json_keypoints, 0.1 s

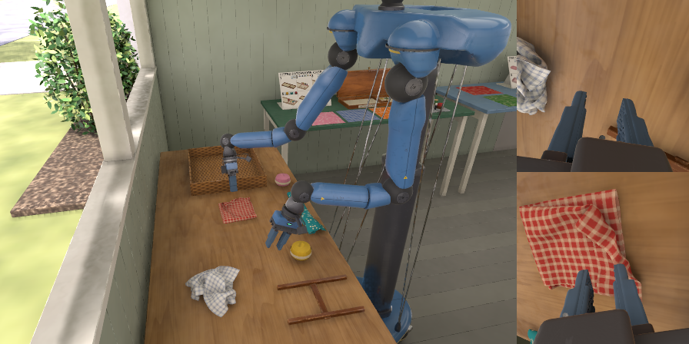R 528 -302 71, -1 44 -90, 2 -90 -44, 24. L 453 170 110, 42 0 -91, -91 0 -42, 34. Base. Camera 700 1114 929, -18 -86 -48, -98 21 -2
{"right": {"points": [528.3, -354.6, 179.0, 527.1, -281.9, 81.1, 528.1, -321.1, 61.7]}, "left": {"points": [402.4, 170.1, 218.9, 428.9, 170.2, 98.8, 477.8, 170.4, 121.7]}, "base": [0.0, 0.0, 0.000]}

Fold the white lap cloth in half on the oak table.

{"right": {"points": [523.9, -350.8, 199.7, 522.9, -283.6, 97.9, 524.0, -323.8, 80.8]}, "left": {"points": [402.2, 170.2, 219.0, 428.8, 170.3, 98.9, 477.6, 170.5, 121.8]}, "base": [-0.1, -0.2, 0.000]}
